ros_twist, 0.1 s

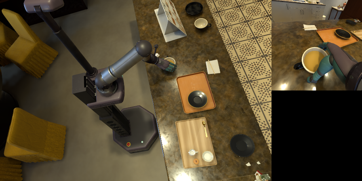R 512 224 58, 31 34 -89, 75 -66 0, 96, tips 15 -22 117, 21 116 119, 4 117 119, -12 117 115, -28 114 95. Base. Camera 440 -691 1532, -14 44 -89, 97 -13 -21

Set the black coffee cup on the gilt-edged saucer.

twist: {linear: {x: 0.000, y: 0.000, z: 0.000}, angular: {x: 0.00, y: 0.00, z: 0.00}}
gripper: {position: 0.096}
thumb: {thumb_x: 0.000, thumb_y: 0.044, thumb_z: 0.019}
index: {index_x: -0.008, index_y: -0.069, index_z: 0.039}
middle: {middle_x: 0.000, middle_y: -0.054, middle_z: 0.033}
ring: {ring_x: 0.001, ring_y: -0.063, ring_z: 0.036}
little: {little_x: 0.000, little_y: -0.050, little_z: 0.040}
cmd_vel: {linear: {x: 0.000, y: 0.000}, angular: {z: 0.00}}
